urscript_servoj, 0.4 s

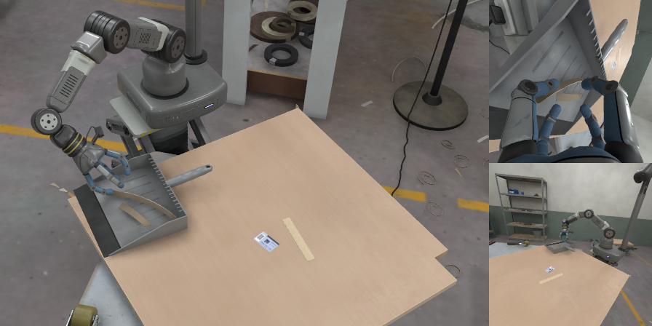R joints 64 49 74 45 79 -80, 354 -312 77, 53 50 -68, 84 -19 52, 48, tips 0 -31 123, 31 0 123, 0 31 123, -31 0 123. Torso joints 114. Camera 1468 -730 1300, -58 42 -70, 55 84 5
servoj([1.1106, 0.8510, 1.2873, 0.7935, 1.3792, -1.3915])
rq_move(158)
set_thumb([0.000, -0.031, 0.123])
set_index([0.031, 0.000, 0.123])
set_middle([0.000, 0.031, 0.123])
set_ring([-0.031, 0.000, 0.123])
set_torso([0.114])

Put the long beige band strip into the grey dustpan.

servoj([1.1699, 0.7038, 1.3056, 0.7588, 1.5092, -1.3375])
rq_move(155)
set_index([0.032, 0.000, 0.123])
set_middle([0.000, 0.032, 0.123])
set_ring([-0.032, 0.000, 0.123])
